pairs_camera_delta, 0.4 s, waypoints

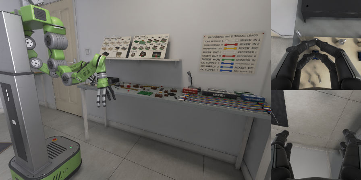R -178 72 792, 16 98 15, 23 -19 96, 126, tips 18 -74 147, 18 74 147, -18 74 147, -18 -74 147. L -542 -134 1628, 25 64 73, 90 12 -42, 0, tips 18 5 146, 18 -7 147, -18 -7 146, -18 5 146. Base. Camera 1107, 2 -97 -24

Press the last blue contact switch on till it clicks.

R: position x=+0 y=+0 z=+1 rotation rx=-0.1 ry=+0.0 rz=+0.0 index index_x=+0 index_y=+0 index_z=+0 middle middle_x=+0 middle_y=+0 middle_z=+0 ring ring_x=+0 ring_y=+0 ring_z=+0 | L: position x=-2 y=+19 z=+3 rotation rx=-0.9 ry=-0.2 rz=+0.5 grip=+1 thumb thumb_x=+0 thumb_y=-3 thumb_z=-1 index index_x=+0 index_y=+5 index_z=-2 middle middle_x=+0 middle_y=+6 middle_z=-2 ring ring_x=+0 ring_y=-5 ring_z=-2 | base forward=+0 left=+0 turn_left=+0.0
